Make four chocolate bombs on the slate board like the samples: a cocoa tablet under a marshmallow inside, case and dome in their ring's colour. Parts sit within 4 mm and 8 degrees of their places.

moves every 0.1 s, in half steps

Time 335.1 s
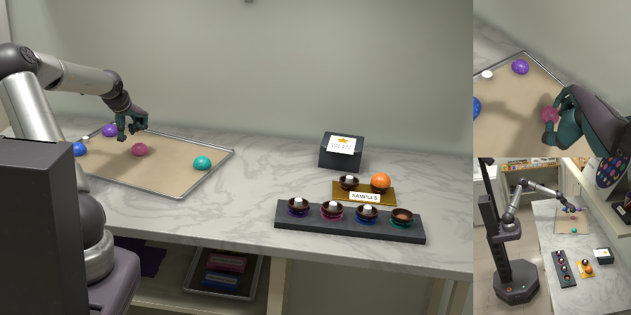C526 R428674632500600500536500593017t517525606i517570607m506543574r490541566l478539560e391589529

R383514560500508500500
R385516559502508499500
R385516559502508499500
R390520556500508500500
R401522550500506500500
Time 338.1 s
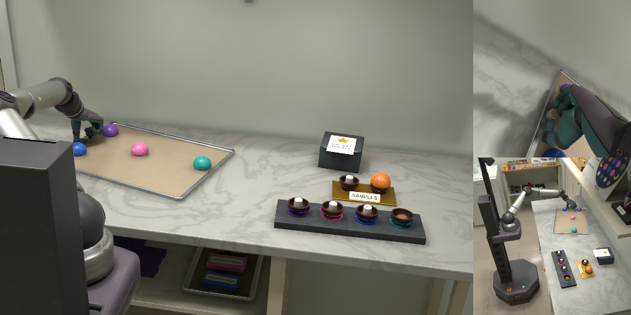C526 R391687651500600500544500590014t517527606i517568607m506543574r490541566l478539560e375619538

Ri500495500
Ri500495500
hold
Rt500501500i500495500
Rt501502500i501495500
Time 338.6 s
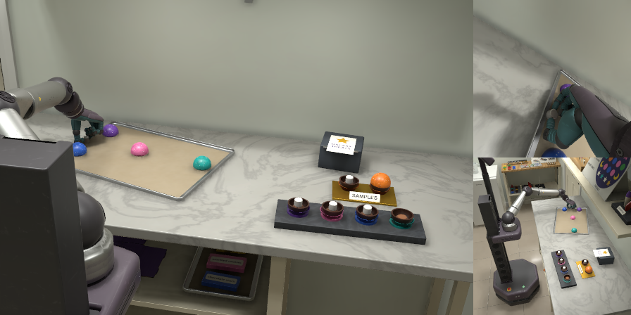C526 R391687651500600500544500590008t517530606i518563608m506543574r490541566l478539560e375619538

Rt500499500i500499500
R503494497i500500499m500500499r500500499l501500499
R505476496r500500498l501500498
R512456492t500502499i500498499m500500498
R543450478
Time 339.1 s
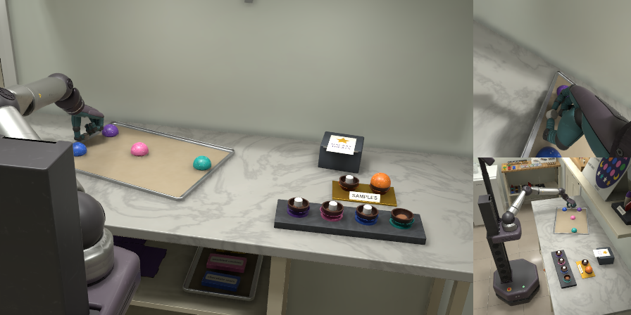C526 R392683650500600500544500590008t517530606i518562607m506543572r490541564l479539558e375617537

R578456461500502500500r500500499l500501499
R607468445500504500500t500501500
R619474439500506500500e522436476
R623478438e527440479
R625480438500506500500
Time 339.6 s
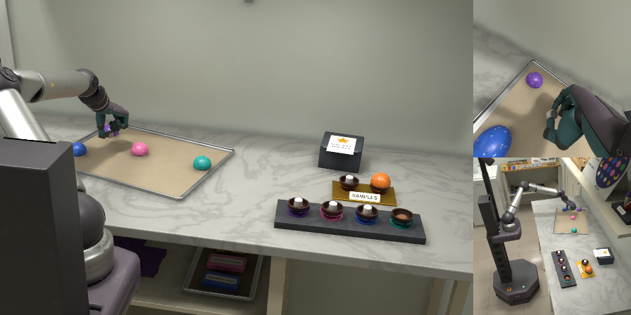C526 R415677639500600501547500589007t517531606i518561608m506543572r490541563l479540557e379602532

R624482436500506500500
R624484436498506501500
R622486436497506499500
R625486438
R625486438499506498500e560452491
